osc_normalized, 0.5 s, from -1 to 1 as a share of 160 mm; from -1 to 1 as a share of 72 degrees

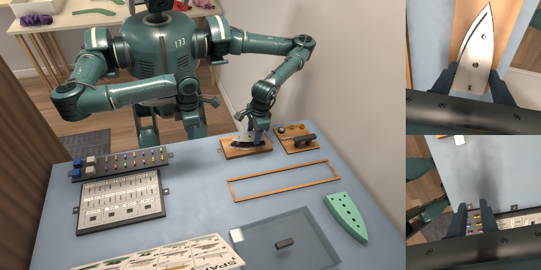R 360 39 152, -1 0 -100, 100 0 -1, 23. L 351 287 63, 0 0 -100, -100 0 0, 55. Base. Camera 900 -44 743, -65 15 -74, 23 97 0

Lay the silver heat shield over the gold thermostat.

[0.000, 0.000, 0.000, 0.000, 0.000, 0.000, 0.59, -0.001, 0.000, -0.033, 0.000, 0.000, 0.000, -0.28, 0.000, 0.000, 0.000]
